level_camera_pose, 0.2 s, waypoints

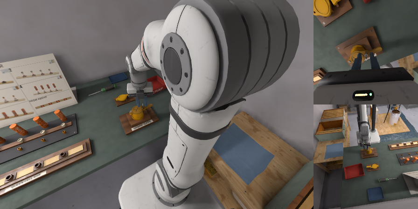R -76 453 423, 0 100 -1, 99 0 12, 25. Camera 562, 0 73 68, 100 0 0
R481613356500600499599500512025

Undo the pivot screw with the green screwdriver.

hold
